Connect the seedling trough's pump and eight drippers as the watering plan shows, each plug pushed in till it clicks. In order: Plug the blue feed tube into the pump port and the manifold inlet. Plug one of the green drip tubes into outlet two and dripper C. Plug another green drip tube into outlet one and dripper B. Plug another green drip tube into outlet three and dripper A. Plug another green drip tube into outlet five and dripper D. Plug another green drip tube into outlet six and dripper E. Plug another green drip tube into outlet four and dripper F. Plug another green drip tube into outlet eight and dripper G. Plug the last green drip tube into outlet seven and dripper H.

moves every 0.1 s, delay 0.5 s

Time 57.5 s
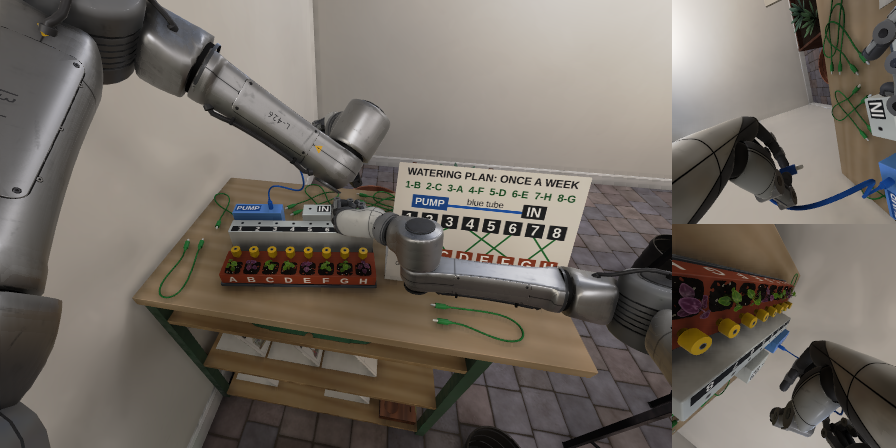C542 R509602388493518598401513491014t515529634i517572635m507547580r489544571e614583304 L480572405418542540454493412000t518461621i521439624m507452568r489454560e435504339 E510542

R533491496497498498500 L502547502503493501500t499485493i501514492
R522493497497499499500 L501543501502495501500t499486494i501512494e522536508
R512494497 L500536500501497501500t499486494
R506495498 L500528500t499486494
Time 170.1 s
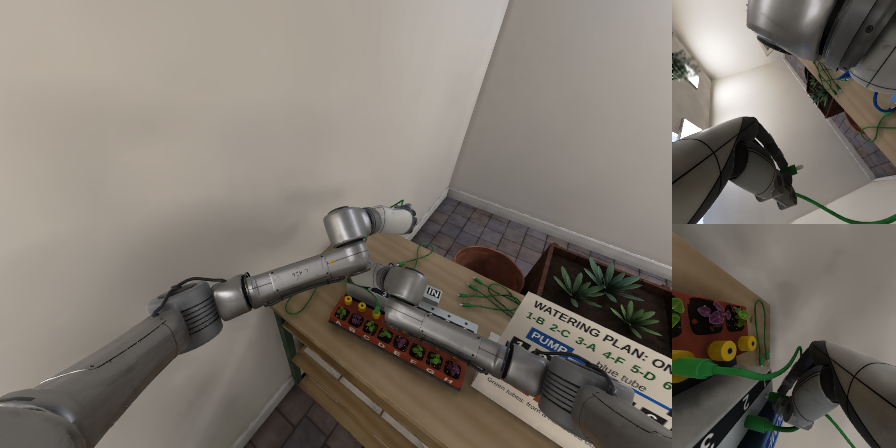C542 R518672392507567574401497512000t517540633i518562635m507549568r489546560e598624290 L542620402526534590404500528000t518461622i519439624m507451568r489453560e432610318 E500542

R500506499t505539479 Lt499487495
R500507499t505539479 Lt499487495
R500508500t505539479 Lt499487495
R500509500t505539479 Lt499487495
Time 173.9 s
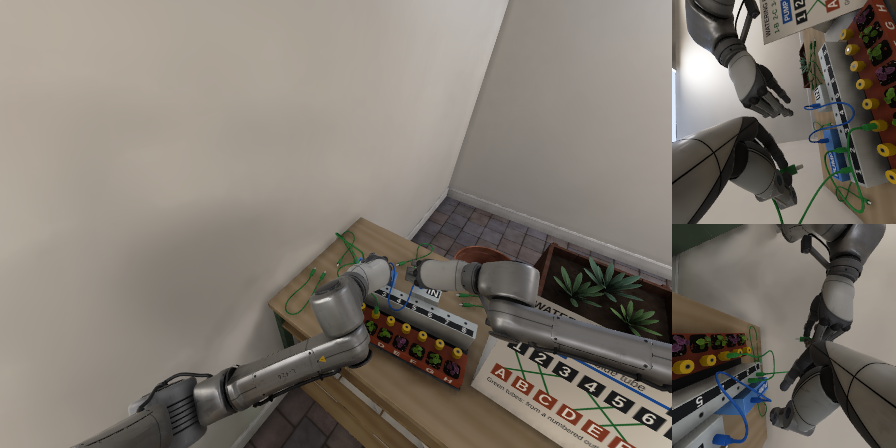C542 R554644368493575566401488504015t515529634i516573635m507547580r489543571e641586275 L516637365479556580404506471000t518460622i519440623m507451568r489453560e428637285 E500542

R514493510493506501500 L486535529t502472485e493494516
R510494504494505501500 L483528531t502472485e491493518
R508494501496504501500 L485524528t502472485
R505496499 L488519522t502472485
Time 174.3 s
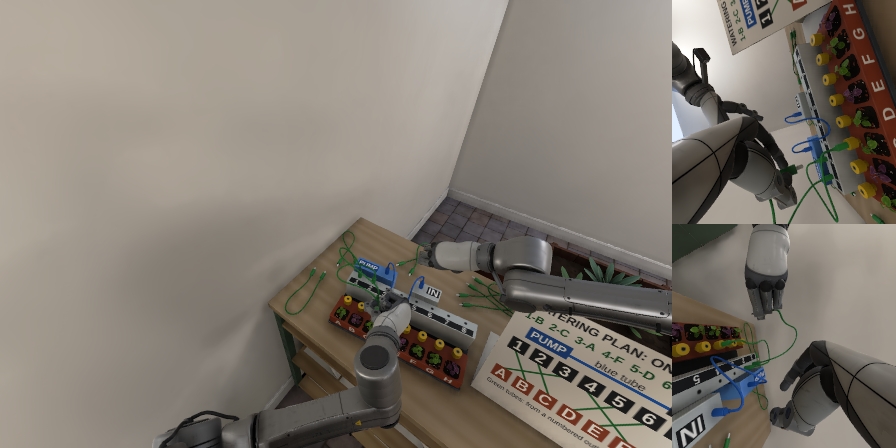C542 R562641377489580559402482507015t515529634i516573635m507547580r489543571e642567285 L524652353463540584409502459000t518460622i519440623m507451568r489453560e440642273 E500542

R501496498499501500500 L491515516t504471485i506527481
R499497499 L493509510t504471485
Lt504471485
L497501502t503471485
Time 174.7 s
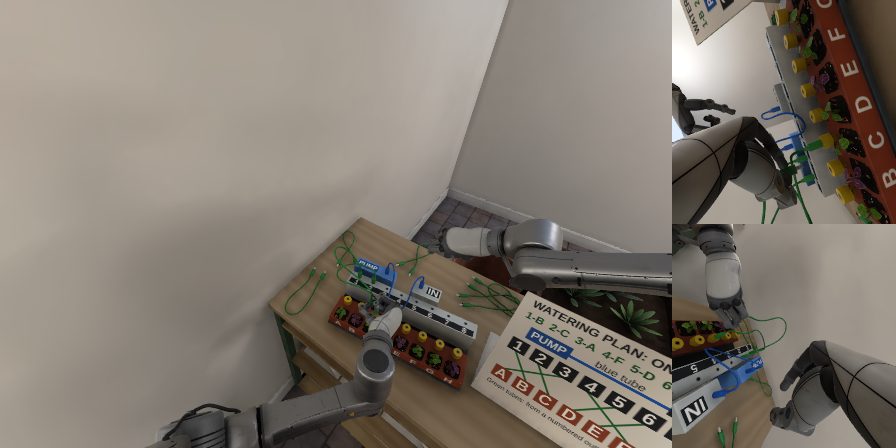C542 R570638382492585552404480517015t515529634i516573635m507547580r489543571e641554291 L521667362460536584410502457000t518460622i519440623m507451568r489453560e439641276 E500542

Lt503471485
Lt503470484
Lt503470484
R498499498 Lt503470484
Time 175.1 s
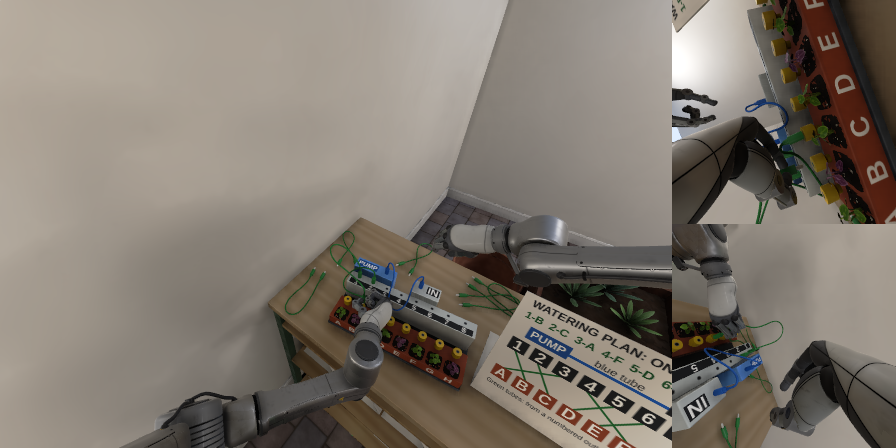C542 R572637382492586550404480520015t515529634i516573635m507547580r489543571e640551292 L518673370461537585409502458000t518461622i519440623m507451568r489453560e438640280 E500542

R497499497 Lt503471484
Lt503470484
Lt503470484
Lt503470484
Lt503470484
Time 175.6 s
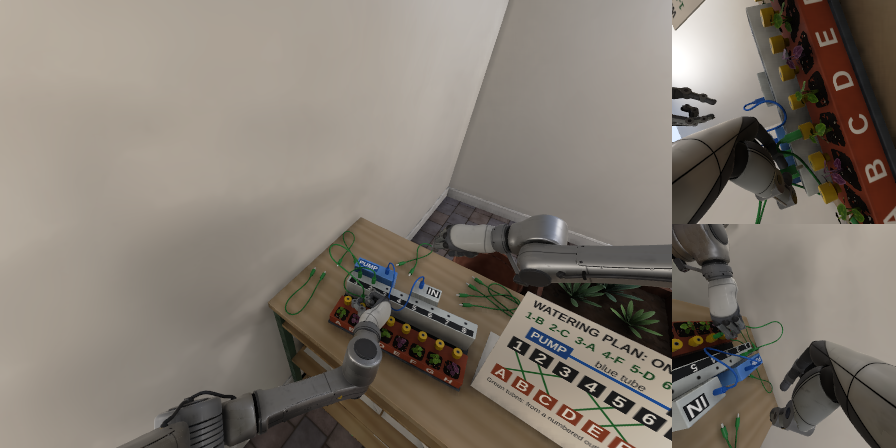C542 R572637382493586550404480520015t515529634i516573635m507547580r489543571e640550292 L518674370461537584409502458000t518460622i519440623m507451568r489453560e438639280 E500542

Lt503470484
L499500499500500501500t503471485i506526482
L499503498500500503500t503477489i505522486m500500499r500500499
L499506497500500504500t502482492i504517490m500500498r500499498
L500506497500500503500t502485494i503514493m500500499r500500499
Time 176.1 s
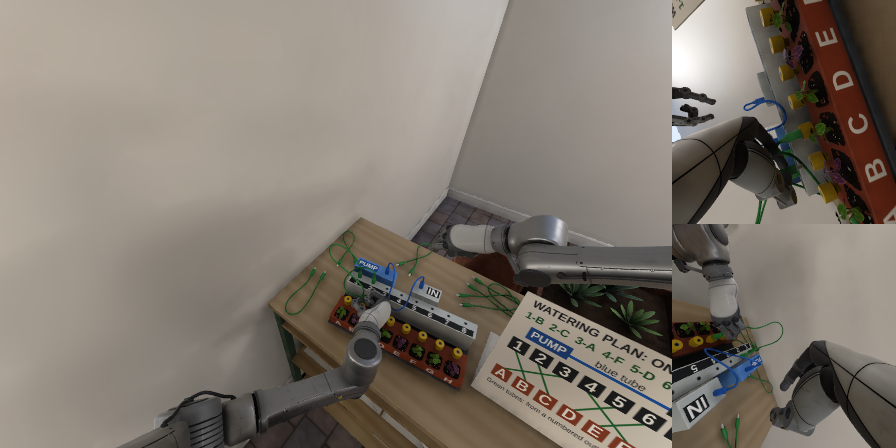C542 R571637382493586550404480520015t515529634i516573635m507547580r489543571e640551291 L518674370461537584409502458000t518460622i519440623m507451568r489453560e438639280 E500542

L500504498t502482492i504517490
L499504499t502481492i504518490m500500501
L499504499t502486494i502514493
L499504499t502483493i504516491r500500501
R498499499 L499504499t502480491i504520489
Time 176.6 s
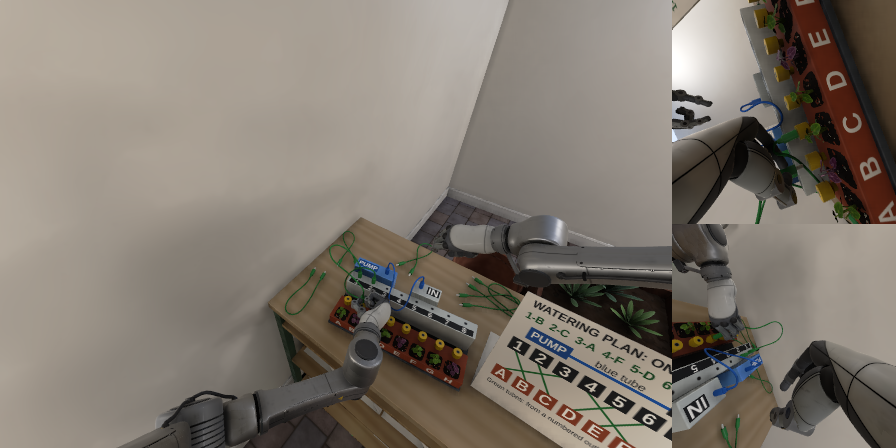C542 R571637382493586550404480520015t515529634i516573635m507547580r489543571e640551291 L517675370460536584409499458000t518460622i519440623m507451567r489453559e438639280 E500542

Lt503477489i505522486
Lt503474487i506525484
Lt503471484i506527481
L499502499t504470483i507528480
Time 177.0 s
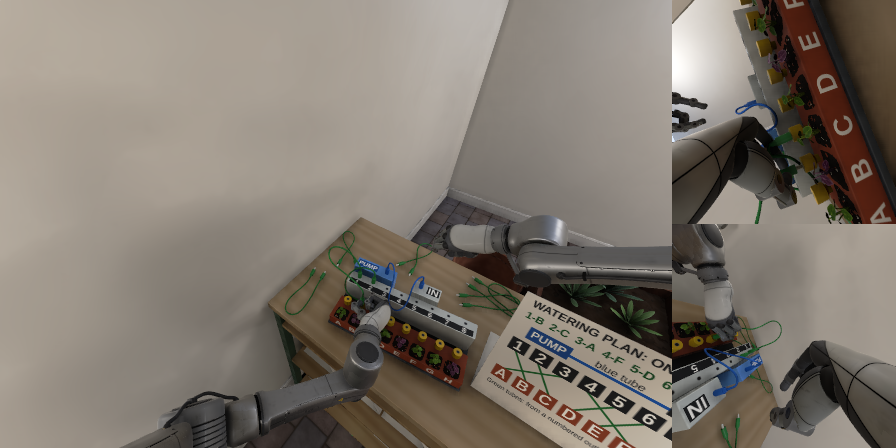C542 R571637382493586550404480520015t515529634i516573635m507547580r489543571e640551291 L518677369460535584409498458000t518460623i519439624m507451567r489453559e439640280 E500542

L499503499t504470483
L498505499t504470483
L498506499t504470483
L498507499t504470484
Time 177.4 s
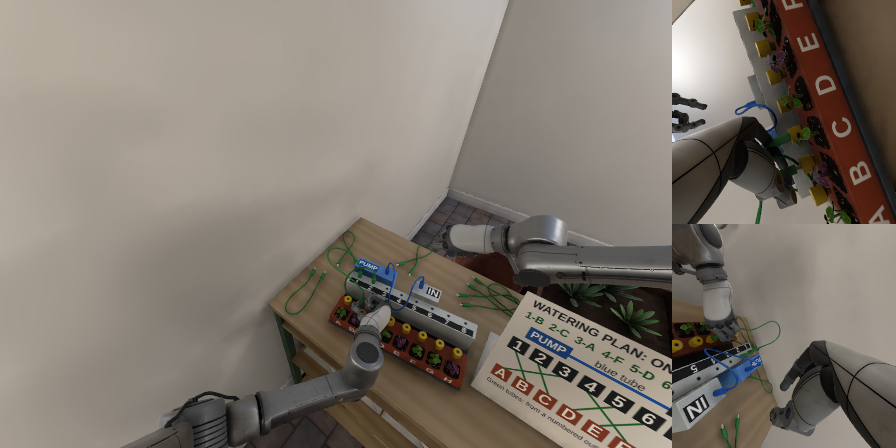C542 R571637382493586550404480520015t515529634i516573635m507547580r489543571e640551292 L518678370460535584409498458000t518460623i519439624m507451567r489453560e439640280 E500542

L498509499t504470484
L498510499t504470483
L498510499t504469483
Lt504469483
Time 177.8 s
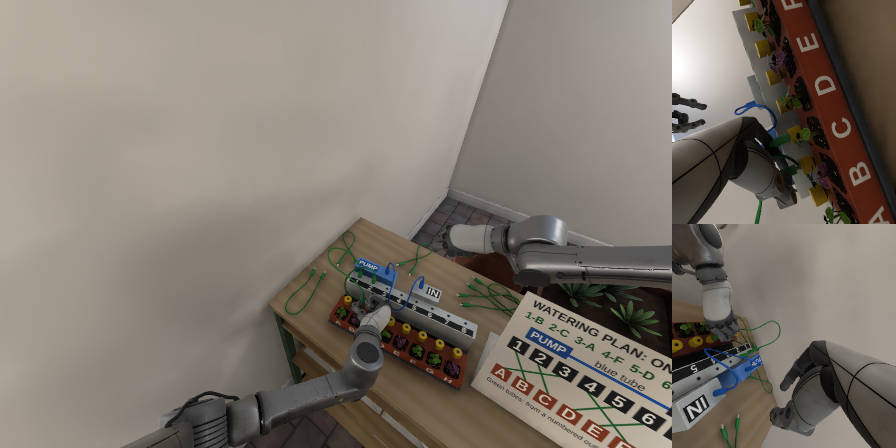C542 R571637382493586550404480520015t515529634i516573635m507547580r489543571e640551292 L518678370460535584409498458000t518460623i519440624m507451567r489453560e440640280 E500542

Lt504469483
Lt504469483
Lt504469483
Lt504471485i506526482m499500501r500501501
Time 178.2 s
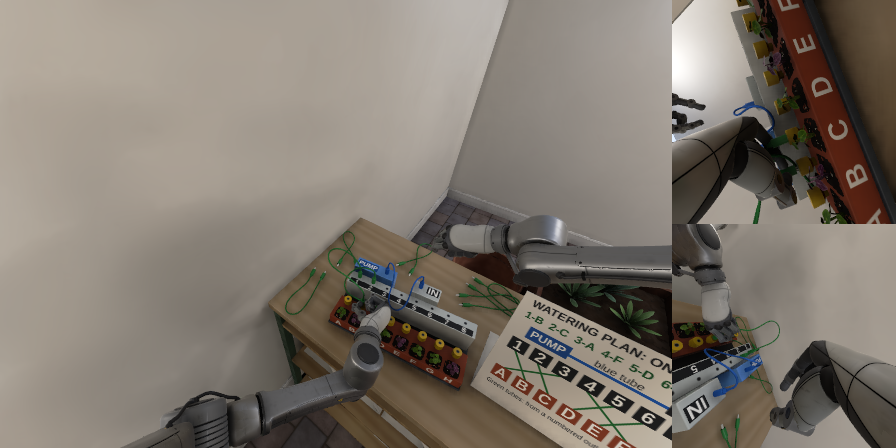C542 R571637382493586550404480520015t515529634i516573635m507547580r489543571e640551292 L518679370460535585409499458000t518461623i519440623m507451567r489453560e440640281 E500542

L498505499t501483492i503515490m499501505r500502504
L498503499t499500498i500498498m499502509r500503508
L497502499t499508500i498490500m500501512r500500507
L498501499501500502500t499510500i497489501m500500511r500501506
Lt498509501i497490501m499499508r500501504
Lt499503500i498494500m499499505
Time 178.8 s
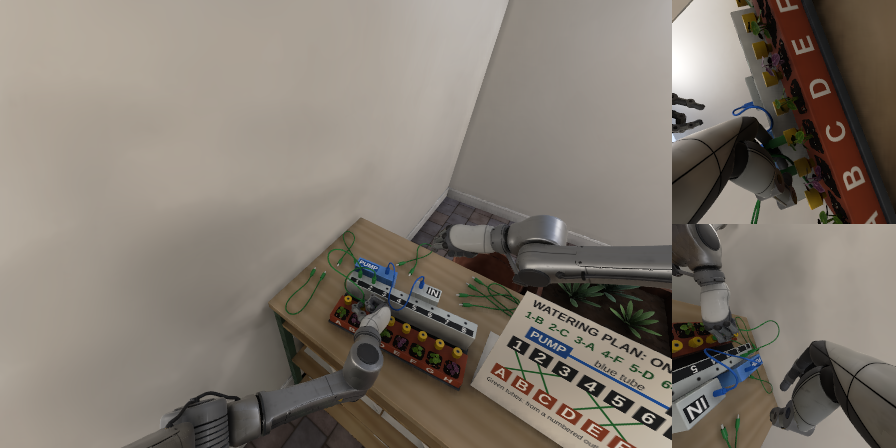C542 R571637382493586550404480520015t515529634i516573635m507547580r489543571e640551292 L518680370460536584409499458000t518461623i519440623m507451567r489453560e440640280 E500542

hold
R498498498499500500500 L500498497t500499500i499499500
R499496499499501500500 L502489492i499501500m500499500
R500493499498503501500 L506479485i499502500
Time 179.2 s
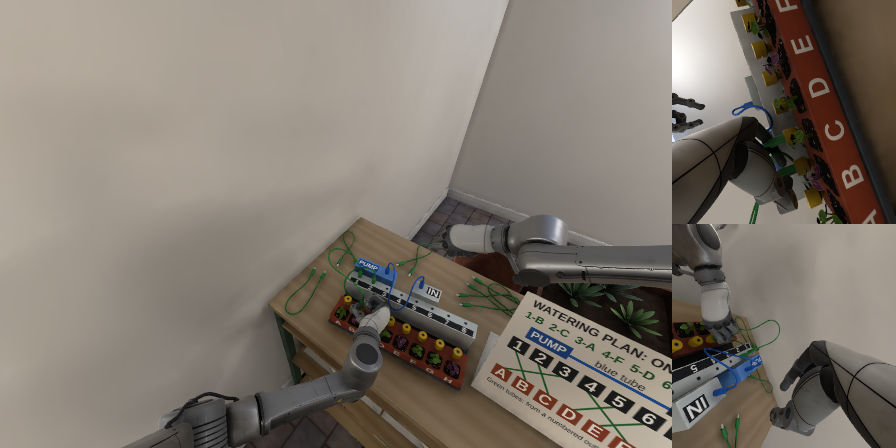C542 R571637382493586550404480520015t515529634i516573635m507547580r489543571e640551292 L518680370460536584409499458008t517467622i518431623m507454579r489455568e440640280 E500542

R502492497496505503500 L510469478i500503500e502503493
R505490495494507504500 L512462476i500503499m500500498e503502494
R509491494492511505500 L511462479499502501500i500503499
R512493494490513506500 L511465486498504500500
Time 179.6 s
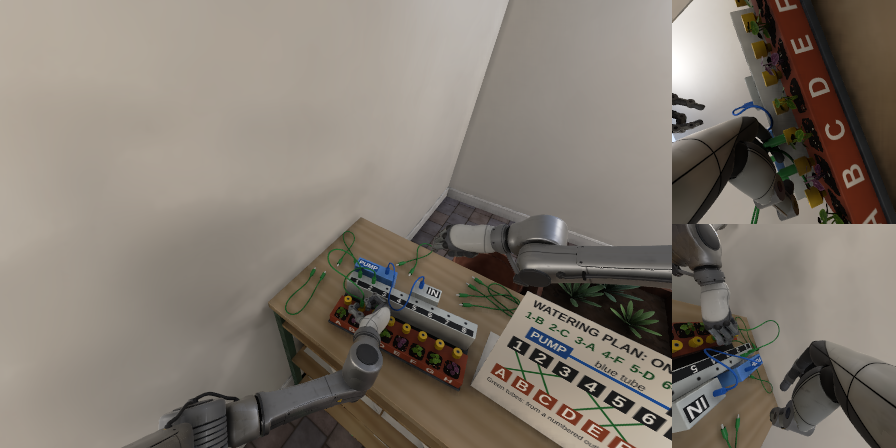C542 R571637382492587550404480520015t515529634i516573635m507547580r489543571e640550292 L518679369460536584409499458015t516470622i517425624m507453583r489457571e439640280 E500542

R516497493489515507500 L511468493497505500500i500501500
R518498494490515507500 L511470498496506499500
R520502492490515506500 L511471500495506499500
R522501492490515506500 L511471500495506499500
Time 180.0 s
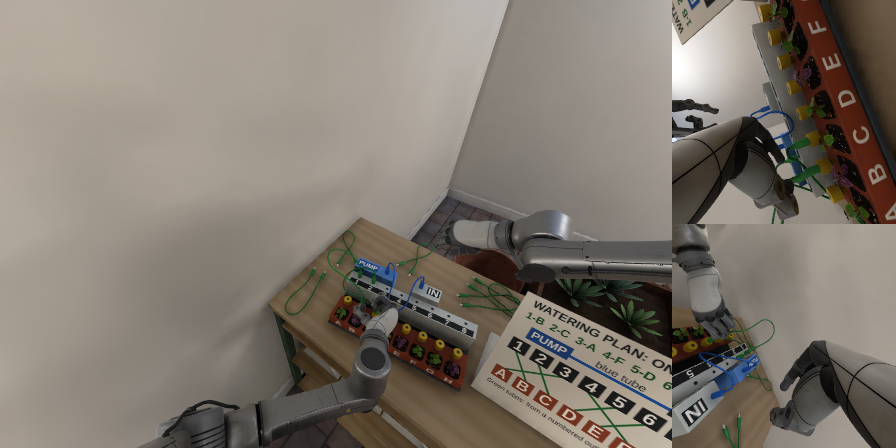C542 R573634381492589545406478527015t515529634i516573635m507547580r489543571e641548290 L521668362460535585409498458013t516470622i517427624m507452582r489456571e439641276 E500542

R522502491490515506500 L512471501495507498500e504491519
R523502491491516506500 L512471501495507497500e503490521
R523503490491516506500 L511471502494507497500
R524503490491516506500 L512471501494507497500
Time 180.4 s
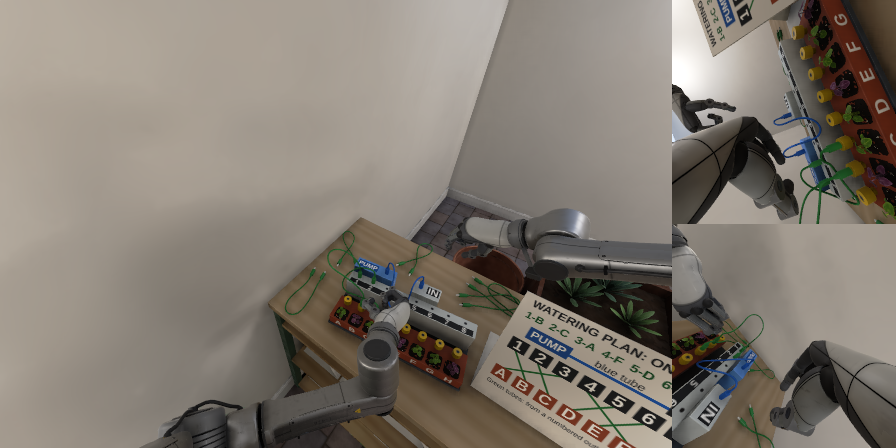C542 R580633379492594533416475549015t515529634i516573635m507547580r489543571e644549285 L526655359466539585406496465012t516470622i518429623m507453581r489456571e440641277 E500542

R524503491491515506500 L512471501494508497500
R523504491491515506500 L512472501495508496500
R523504491491516506500 L512472501495508496500
R523503490491516506500 L512472501495507496500
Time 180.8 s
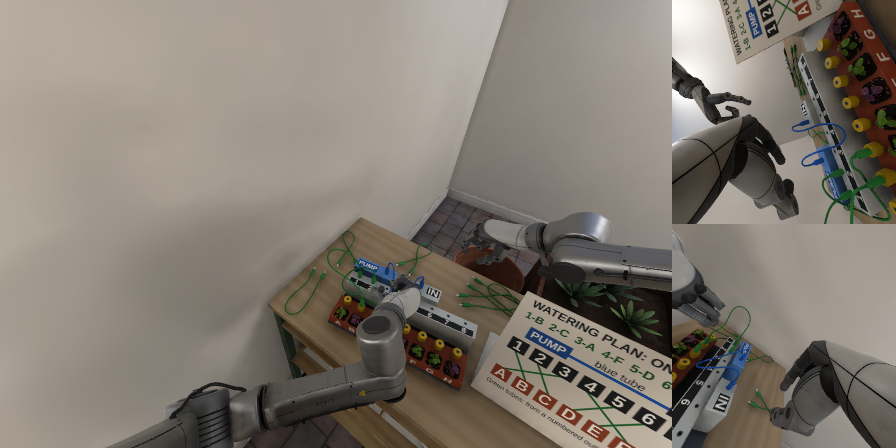C542 R589634375489597521431477569015t515529634i516573635m507547580r489543571e646549278 L532644360476546585403496474012t516469622i518429624m507453581r489456571e441638284 E500542

R523503490491515507500 L513472500495507497500e506483524
R522502491490515507500 L512472500496508497500e501478530
R520501493490515506500 L511472501496508497500e496472535
R518500493490515506500 L510472501496508497500e494468537
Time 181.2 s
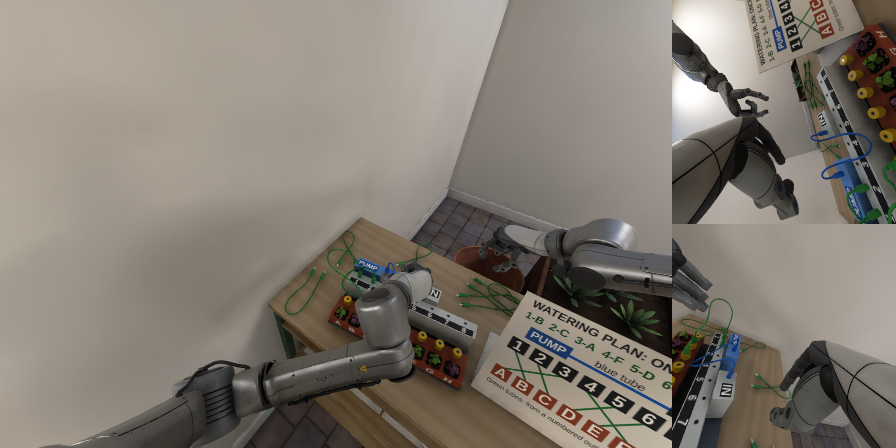C542 R599636372484598511451482585015t515529634i516573635m507547580r489543571e648548273 L538633360487554583401499485012t516469622i518429624m507453581r489456571e443633291 E500542

R518498493490515506500 L510472501496508498500e496467534
R515496494490514506500 L509473501497507499500e498470529
R510492495492512505500 L507475501498506499500e497469527
R506491497494509504500 L504480500499505500500e495472523
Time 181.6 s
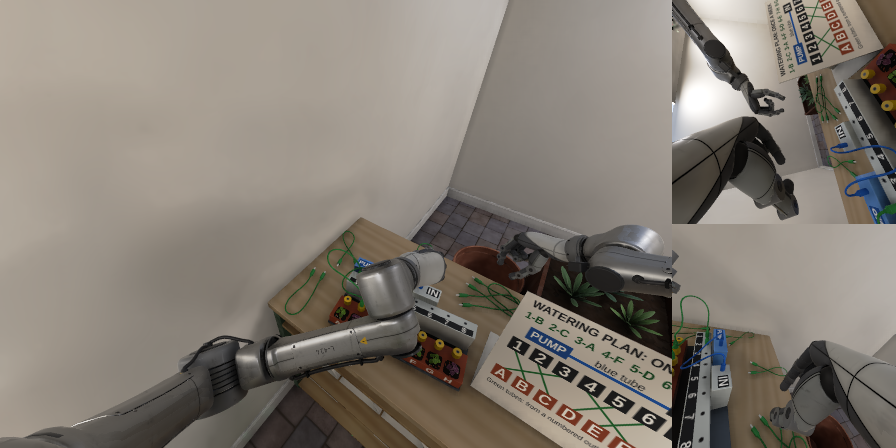C542 R609638368475597503472490596015t515529634i516573635m507547580r489543571e649546270 L544622361498560580400503496012t516469622i518429623m507453581r489456571e444627301 E500542

R502493498 Le497483513
L499496499
R498499498500500499500
hold
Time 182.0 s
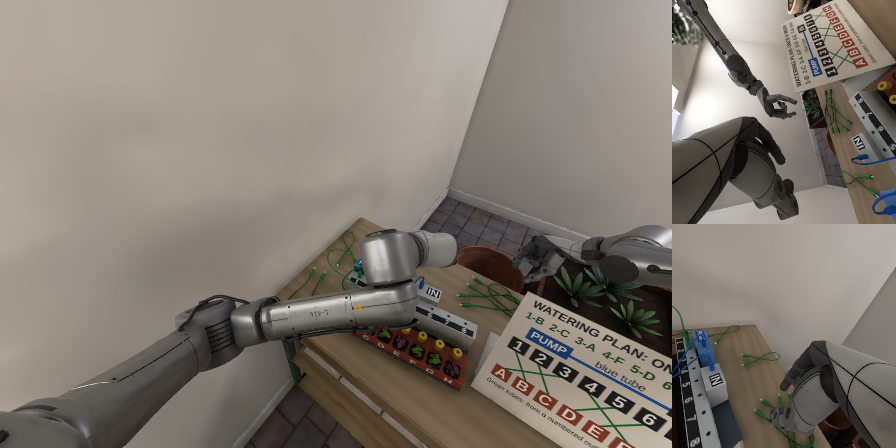C542 R617637365466594495494503600015t515529634i516573635m507547580r489543571e650543268 L549611361508564577400505506012t516469622i518429623m507453581r489456571e442614314 E500542

hold
hold
hold
hold
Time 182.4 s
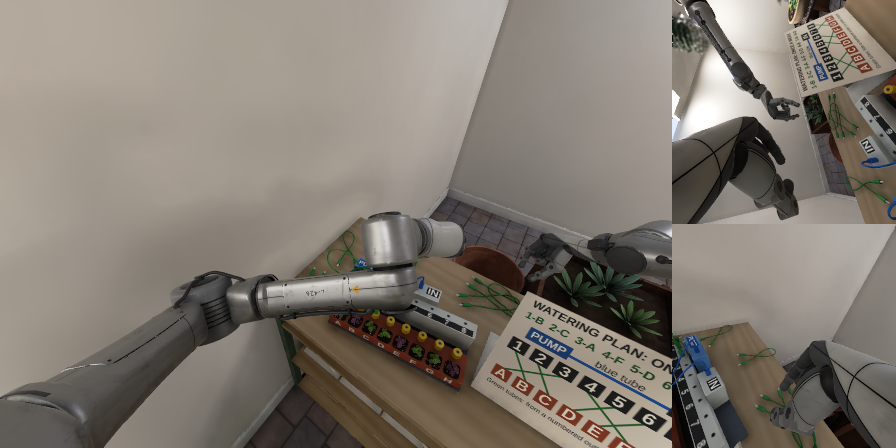C542 R618635365462592493501509600015t515529634i516573635m507547580r489543571e650542267 L550606362511564576401505511012t516469622i518429623m507453581r489456571e440607320 E500542

R499499500 L498499499
hold
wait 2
Rt500499500i500501501
Rt499493501i499509502
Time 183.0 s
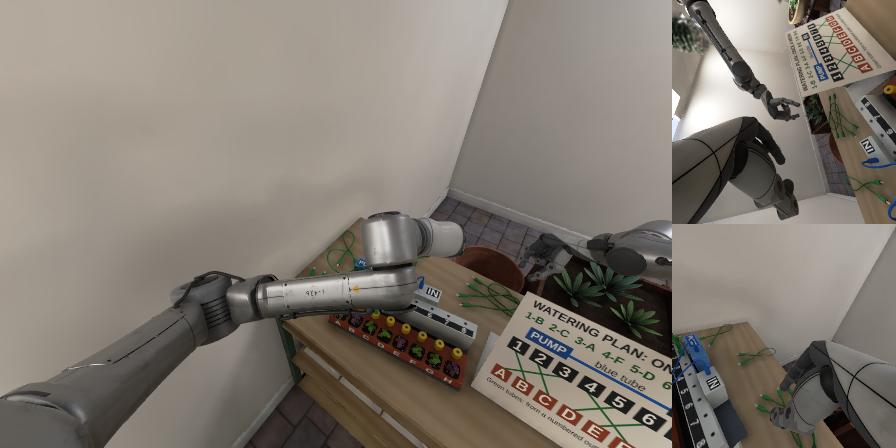C542 R618635365462592493502509600015t515529634i516573635m507547580r489543571e650542267 L550606362512564576401505511012t516469622i518429623m507453581r489456571e440607320 E500542

Rt497480502i499522502
Rt495469500i500530500
Rt495469498i501529497
Rt497480497
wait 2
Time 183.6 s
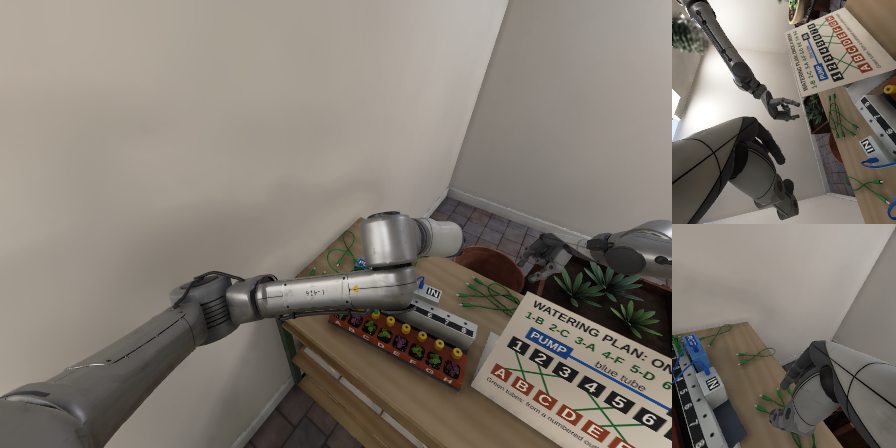C542 R618635365462592493502509600022t514525635i516579637m507547580r489543571e650542268 L550606362512564576401505511012t516469622i518429623m507453581r489456571e440607320 E500542

Rt500499500
Li500499501
Lt499505505i499492507
Lt496518512i498478512
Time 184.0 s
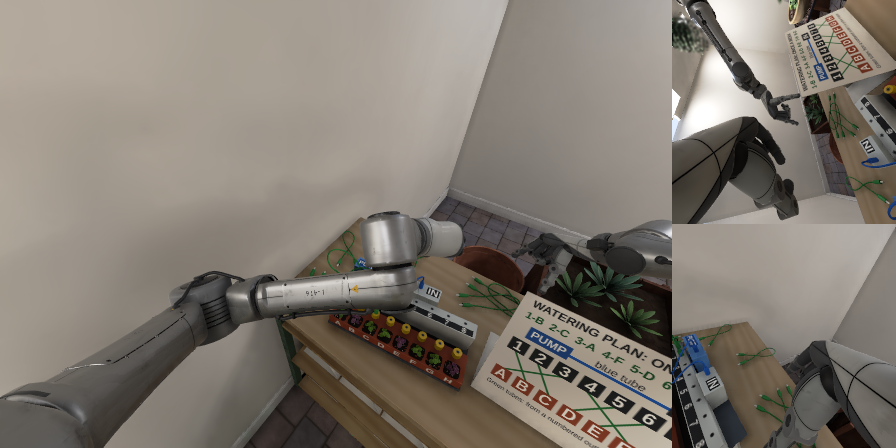C542 R619635365462592493502509600071t509492633i517610635m507547580r489543571e650542267 L550606362512564576401505511012t516469622i518429623m507453581r489456571e440607320 E500542

Lt494532511i498467509
Lt494533505i500473504
Li501484499
Li501493498
Lt499504499i500496499
hold
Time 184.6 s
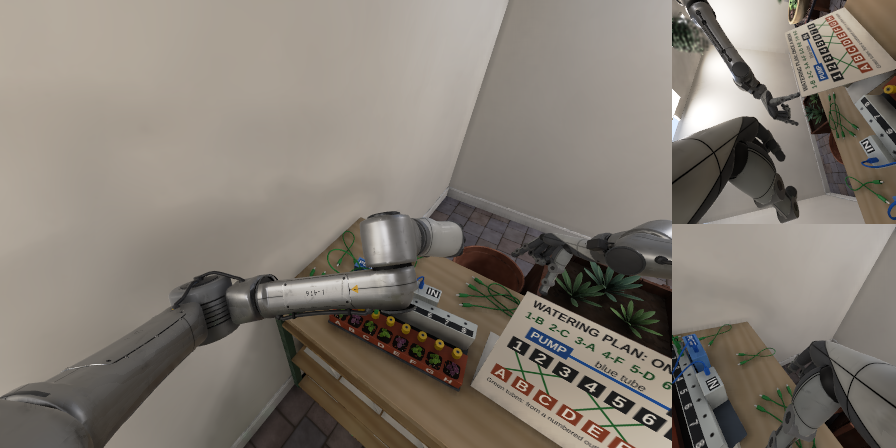C542 R619635365463592493502509600073t509490633i517611635m507547580r489543571e650542267 L550606362512564576401505511032t514481632i516412634m507453581r489456571e440607320 E500542

hold
B500500502
B500500509
B500500520
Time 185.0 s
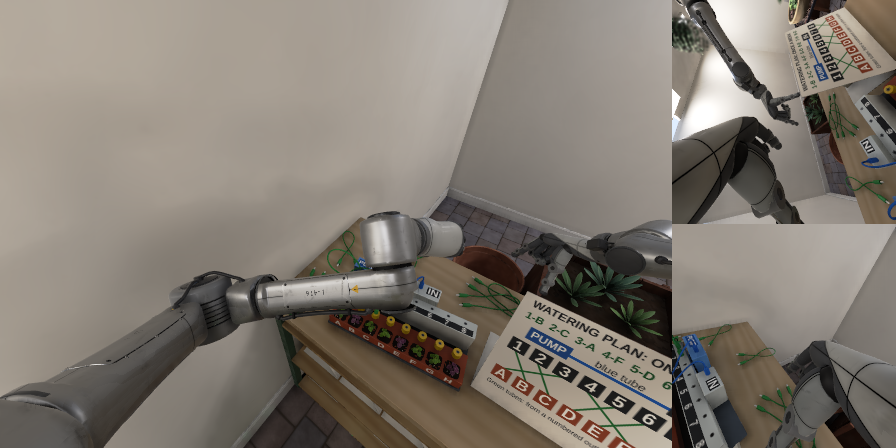C542 R619635365462592493502509600073t509490633i517611635m507547580r489543571e650542267 L550606362512564576401505511071t509508634i516389634m507453581r489456571e440607320 E500542

B500500533
L497499500 B500500545
B500500555
B500499564
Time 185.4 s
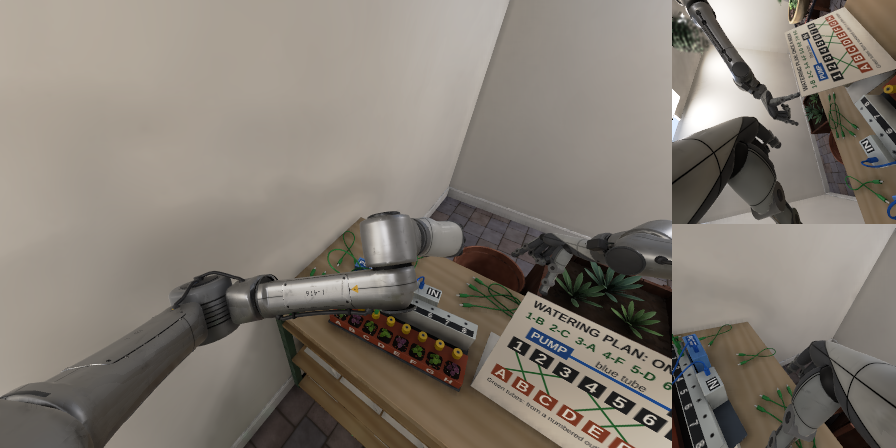C542 R618635365462592493502508600073t509490633i517611635m507547580r489543571e650542267 L550606362512564576401505511074t509510633i516387634m507453581r489456571e440607320 E500542

B499499571
B499500577
B500500580
B500499582
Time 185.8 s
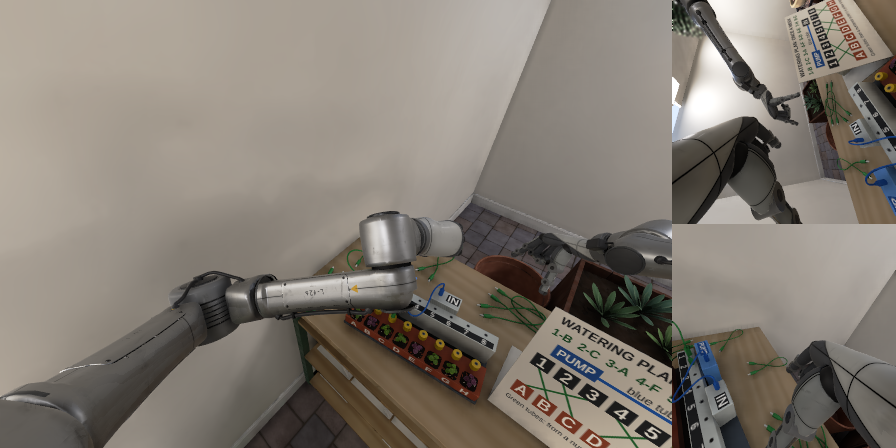C542 R618635365462592493502508600073t509490633i517611635m507547580r489543571e650542265 L550606362511564576401505511074t509510633i516387634m507453581r489456571e442607321 E500542

B500499581
B500500579
B500500573
B499500567
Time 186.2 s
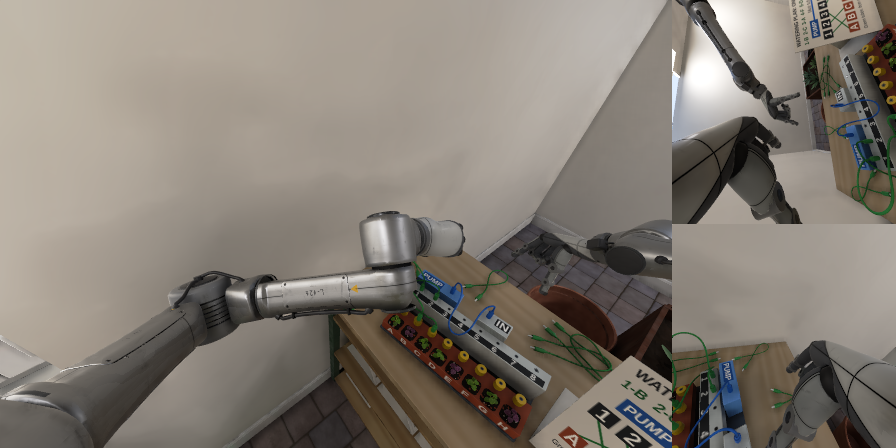C542 R618635365462592493501509600073t509490633i517611635m507547580r489543571e650542263 L550606362511564576401505511074t509510633i516387634m507453581r489456571e443607322 E500542

B500500558
B500500548
B500500536
B500500525
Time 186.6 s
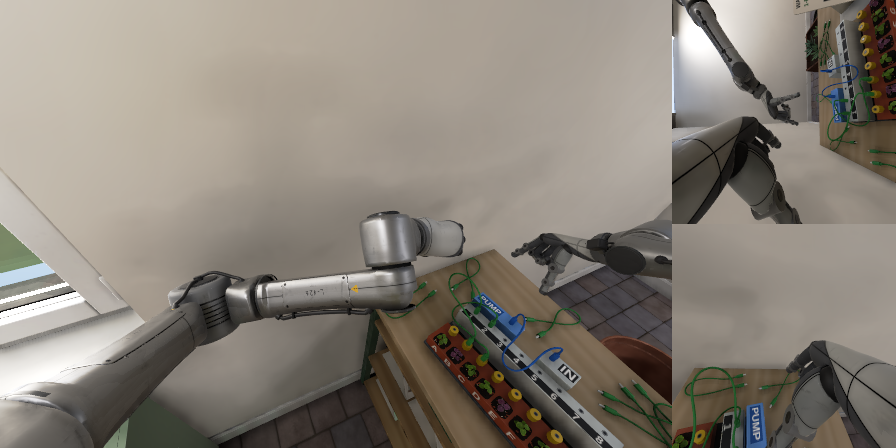C542 R618635365462592492501509600073t509490633i517611635m507547580r489543571e651542263 L550606362512564576401505511074t509510633i516387634m507453581r489456571e443607321 E500542

B500500512
hold
hold
hold
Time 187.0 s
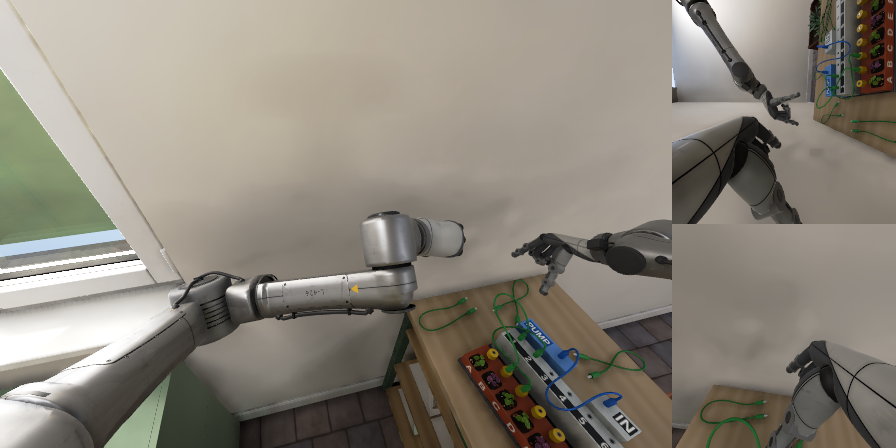C542 R619635365463592492502509600073t509490633i517611635m507547580r489543571e651542265 L550606362512564576401505511074t509510633i516387634m507453581r489456571e442607321 E500542

hold
hold
R498499499 L498500499
R499503498e500506502 L499503498e502503500
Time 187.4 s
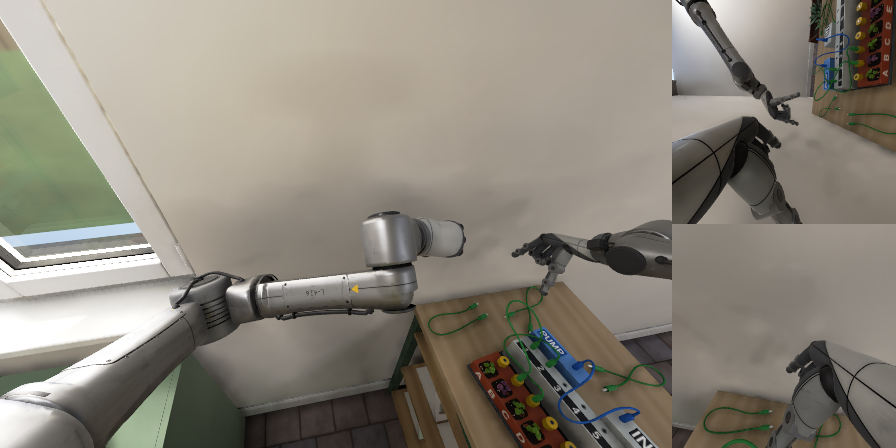C542 R619635365463592493502509600073t509490633i517611635m507547580r489543571e650542267 L550606362512564576401505511074t509510633i516387634m507453581r489456571e440607320 E500542

R499508498e500512502 L499508498e502509501
R498514499e499518503 L499514499e502515501
R498518499e499522503 L499518499e501519501
R498523499e499525503 L499523499e501522500
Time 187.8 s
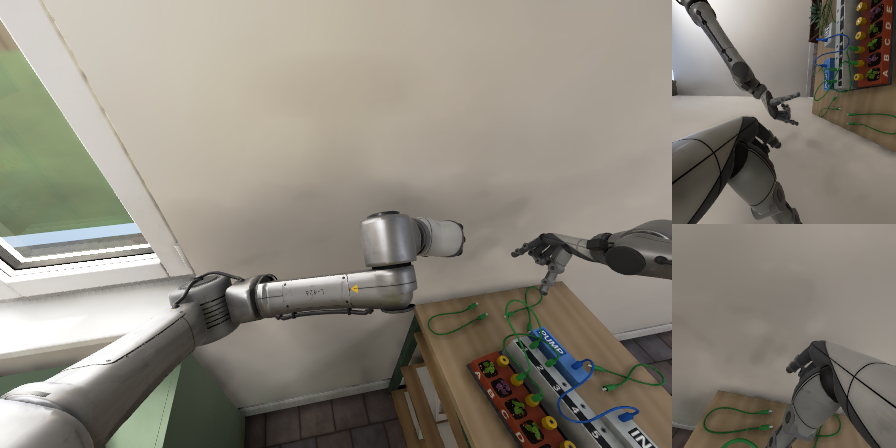C542 R619635365463592493502509600073t509490633i517611635m507547580r489543571e650542267 L550606362512564576401505511074t509510633i516387634m507453581r489456571e440607320 E500542

R499527499e499528504 L499528499e500525498
R499525499e499527503 L499525499e500524499
R498523498e500525503 L499523499e501523500
R498521498e500525502 L499521498e501522500
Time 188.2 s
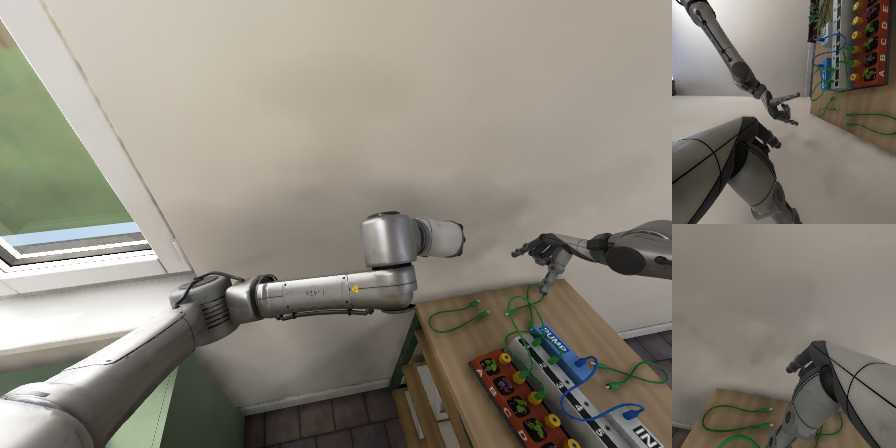C542 R618635365462592493502509600073t509490633i517611635m507547580r489543571e649541268 L550606362511564576401505511074t509510633i516387634m507453581r489456571e440606320 E500542

R498519498e500523502 L498520498e501521500
R498519499e499523503 L498520499e501520500
R498519499e499523503 L499520499e501520501
R499521499e499524503 L499521499e501521501
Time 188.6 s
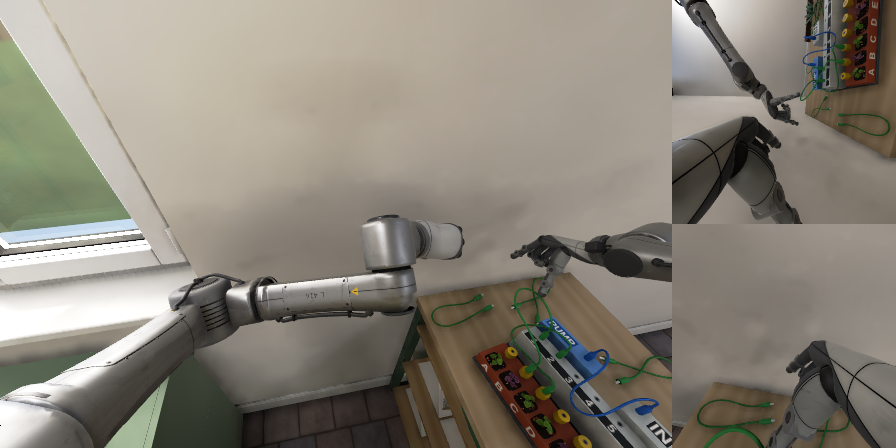C542 R619637365462592493502509600073t509490633i517611635m507547580r489543571e649542268 L550608362512564576401505511074t509510633i516387634m507453581r489456571e440607319 E500542

R499521499e500525502 L499521499e501522501
R499521499e500525502 L499521499e501522500
R498519498e500523502 L499519499e501520501
R498519498e499522502 L499519499e501520501
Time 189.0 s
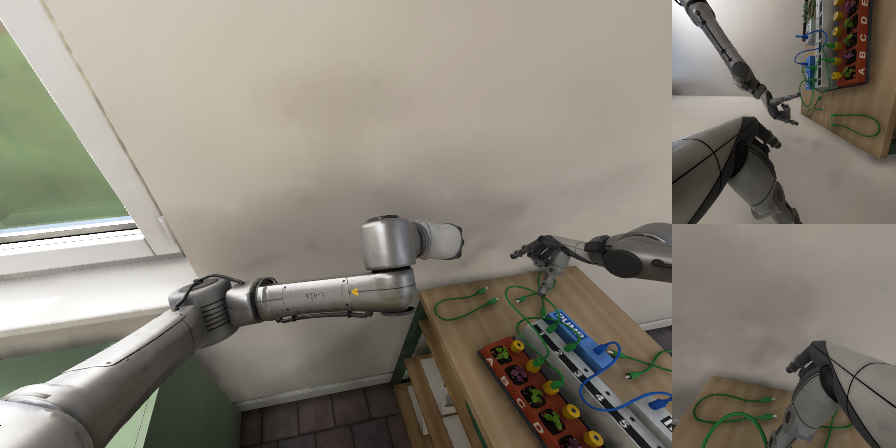C542 R618637365463592493502509600073t509490633i517611635m507547580r489543571e650542268 L550608362512564576401505511074t509510633i516387634m507453581r489456571e440607319 E500542

R498521499e499524503 L499521499e501521500
R499520499e499524503 L499520499e501521500
R499519499e500523502 L499520499e501520501
R499520499e500523502 L499520498e501521501
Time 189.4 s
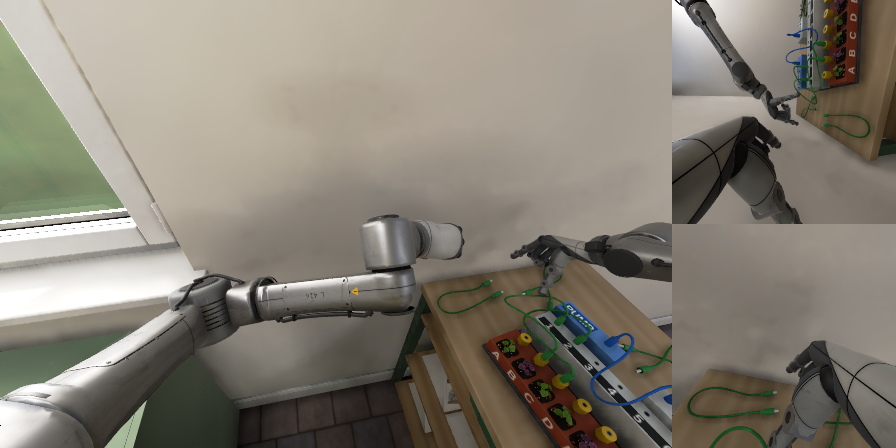C542 R619637365462592493502509600073t509490633i517611635m507547580r489543571e650542268 L550608362512564576401505511074t509510633i516387634m507453581r489456571e440607319 E500542

R498521499e499524502 L499521498e501522500
R498519499e500523502 L499519499e501521501
R498514499e500520500 L499514499e502518503
R499508499e500514500 L499508499e502511503
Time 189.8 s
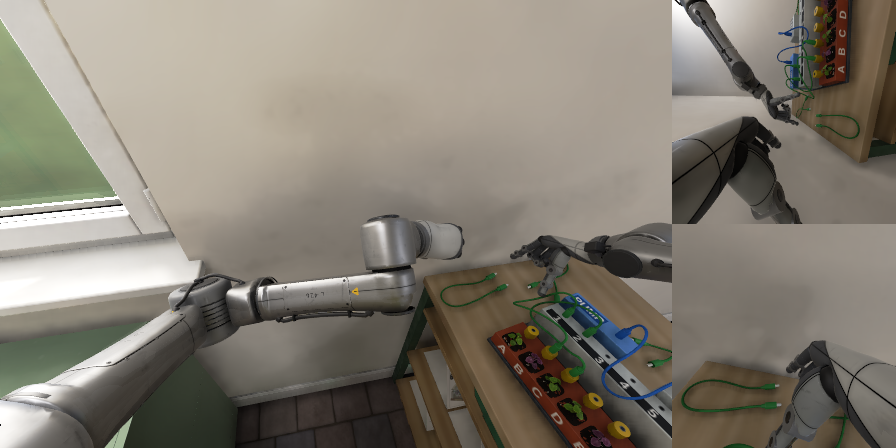C542 R619637365462592493502509600073t509490633i517611635m507547580r489543571e650542268 L550608362512564576401505511074t509510633i516387634m507453581r489456571e440607319 E500542

hold
hold
hold
hold
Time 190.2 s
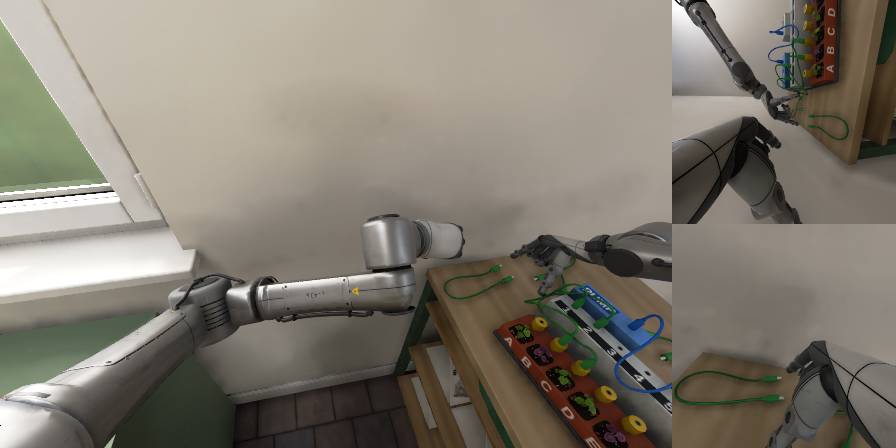C542 R618636365463592493502509600073t509490633i517611635m507547580r489543571e650542268 L550607362512564576401505511074t509510633i516387634m507453581r489456571e440607320 E500542

hold
E489500
E464500
E432500
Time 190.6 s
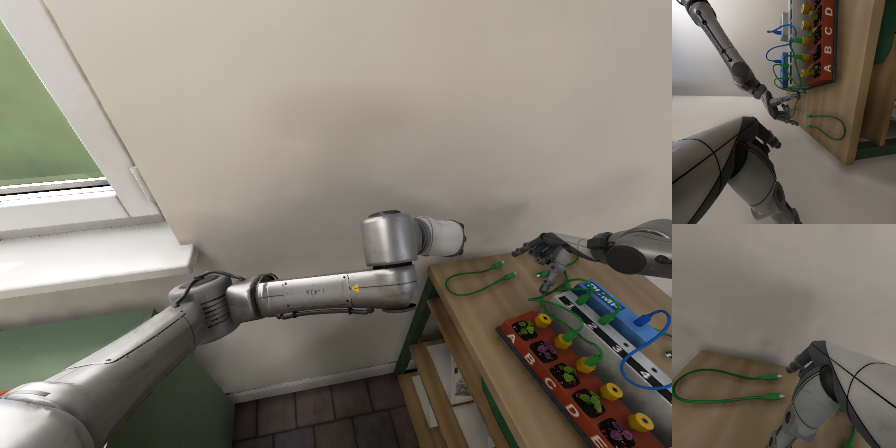C542 R619635365463592493502508600073t509490633i517611635m507547580r489543571e650542268 L550606362512564576401505511074t509510633i516387634m507453581r489456571e441607320 E500542

E408500
E402500
E420500
E450500
hold
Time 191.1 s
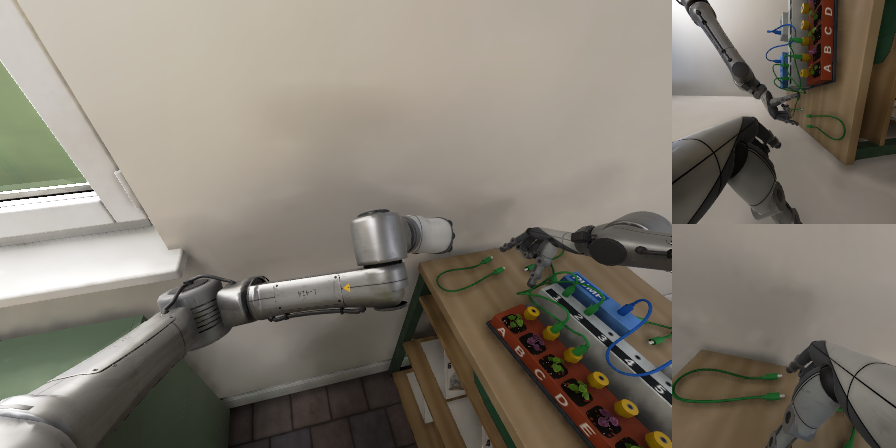C542 R609635373463592490495509599073t509490633i517611635m507547580r489543571e647542278 L541606365506564576400505504074t509510633i516387634m507453581r489456571e435607316 E496542

hold
hold
hold
hold
